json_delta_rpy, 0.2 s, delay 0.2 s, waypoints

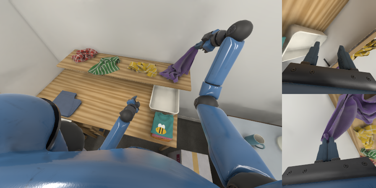R 749 -184 1401, 68 32 -66, -73 38 -57, 5. L 470 146 1070, 82 0 -57, 50 49 71, 50. Base. Camera 100 17 1716, 56 14 -82, 24 -97 0

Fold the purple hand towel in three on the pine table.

{"right": {"position": {"x": -8.6, "y": 13.5, "z": 62.1}, "rotation": {"roll": -7.0, "pitch": -8.2, "yaw": 4.2}, "grip": 0.06}, "left": {"position": {"x": -0.3, "y": 0.8, "z": -0.2}}, "base": {"forward": -0.4, "left": 0.0, "turn_left": 0.0}}
